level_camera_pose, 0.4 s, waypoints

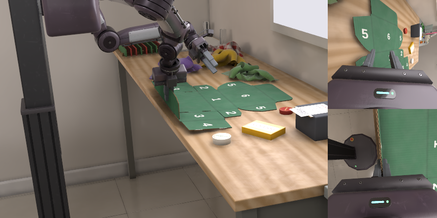R -22 526 1722, -9 91 39, 97 0 23, 3. L 163 492 1967, 51 63 -59, 2 -70 -72, 40. Base. Camera 585, -2 31 95, 100 7 0
R495631681491591539597500523003 L541623742551563441502430428040 B500500500

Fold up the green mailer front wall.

R495626680489589544597501523000 L551632756558563448546422458044
